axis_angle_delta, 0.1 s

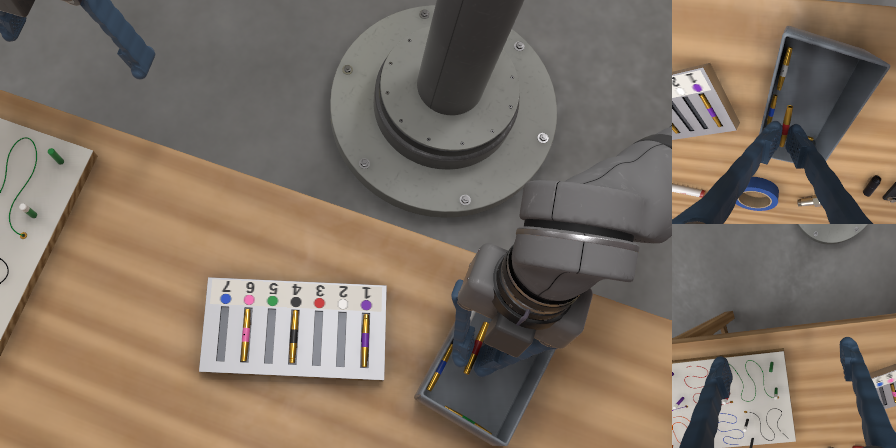R 556 -341 974, 0 0 -100, -8 100 0, 124. L 683 140 881, 26 -2 -96, 5 100 -1, 6. Camera 817 35 1618, -27 -10 -96, -37 93 1

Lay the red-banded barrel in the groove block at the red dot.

right position: 0.0 0.0 0.0
left position: 1.9 -6.3 0.8; rotation: 0.02 -0.06 1.00 7.5; gripper: 0.8
